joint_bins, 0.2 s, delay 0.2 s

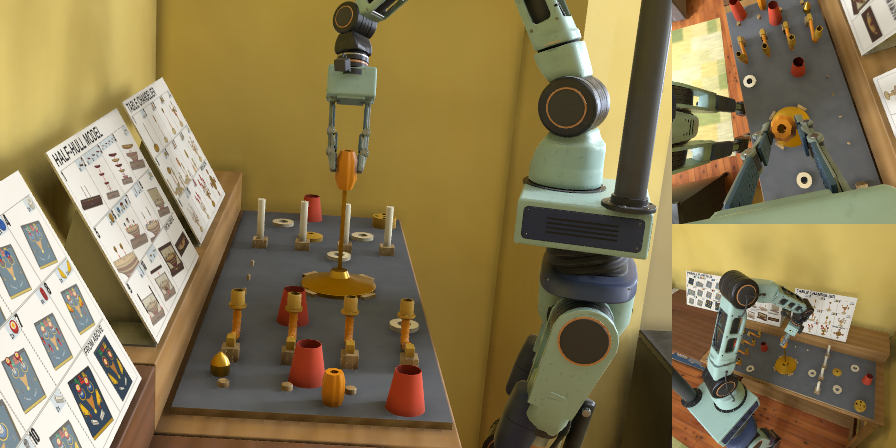R joints 14 22 1 110 23 61 49, 440 8 1068, -11 38 -92, 96 26 0, 39. Torso joints 439. Base. Camera 8 1759 1418, 24 -94 -26, -96 -26 6

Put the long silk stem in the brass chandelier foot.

135 141 137 132 128 112 124 54 128 128 128 128
